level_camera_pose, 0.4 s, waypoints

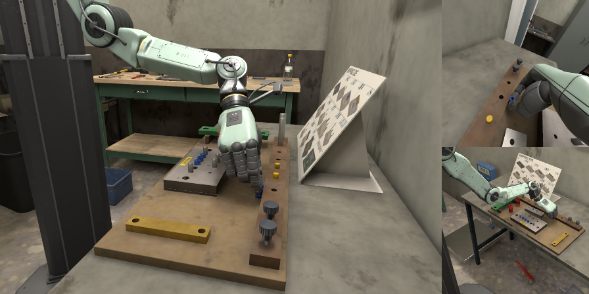R 80 270 553, 27 95 -13, -23 -6 -97, 0, tips 19 43 148, 21 72 149, 8 52 85, -13 48 76. Base. Camera 321, 0 33 94, 100 -2 0
R520568388527595487477494403000t500500500i500500500m500500500r500500500 B500500500

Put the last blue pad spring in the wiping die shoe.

R516561391529595491488494401000t501511498i502490498m500500495r500500496
